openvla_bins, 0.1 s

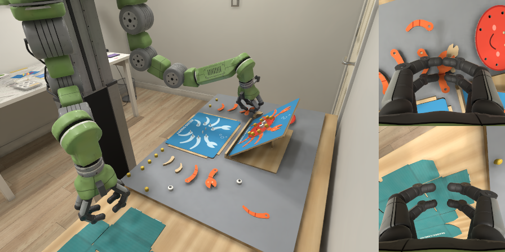R -219 227 622, 6 85 53, 79 -36 49, 19, tips 18 -18 131, 18 18 131, -18 18 131, -18 -18 131. L 296 -81 1114, 31 66 68, 67 35 -65, 0, tips 18 7 130, 18 -6 129, -18 -12 130, -18 13 130. Base. Camera 580, -6 -85 -53

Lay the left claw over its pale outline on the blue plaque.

128 128 128 128 128 128 38 128 128 128 128 128 128 128 128 128 128 128 128 111 133 120 129 140 135 0 128 128 128 128 128 128 128 128 128 128 128 128 128 128 128
